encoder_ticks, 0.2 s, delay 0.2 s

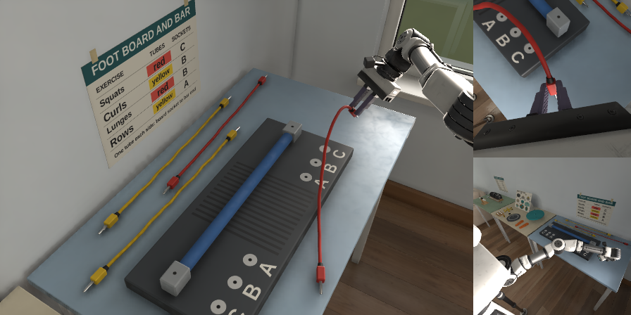R joints 19 98 108 50 -77 -92 51, 838 -379 110, 41 35 -84, 84 -52 19, 17. Torso joints 598. Base. Camera 648 675 855, 36 -64 -68, -88 -48 0
2260,3164,3277,2612,1173,1003,2633,17,598,0,0,2048

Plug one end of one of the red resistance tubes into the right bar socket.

2282,3181,3389,2555,1247,1022,2768,0,598,0,0,2048
